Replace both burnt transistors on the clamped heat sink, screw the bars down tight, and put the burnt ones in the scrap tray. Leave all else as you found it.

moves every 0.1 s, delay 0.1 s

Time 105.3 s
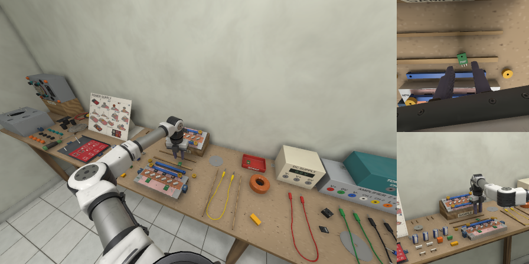C537 R471650382501600500599499484031e426588303

hold
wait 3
R500500500500499500500
hold
hold
hold
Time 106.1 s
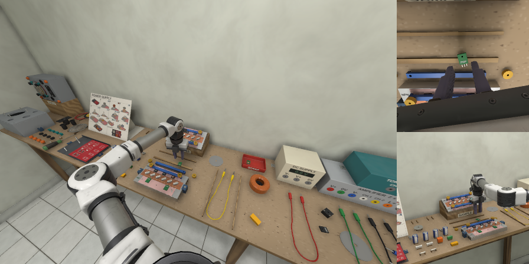C537 R471650382500600500599500485031e426588304

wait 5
R500515499
R500530499
R500534500
R500525501
R500513500
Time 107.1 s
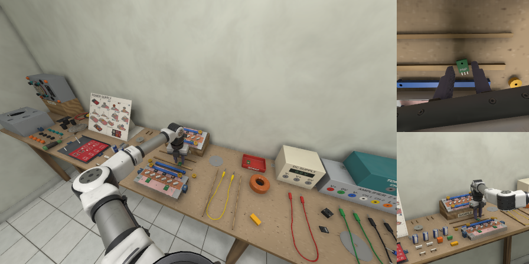C537 R471660382501600500599499485031e427593303

hold
hold
R500500500500500500469
hold
hold
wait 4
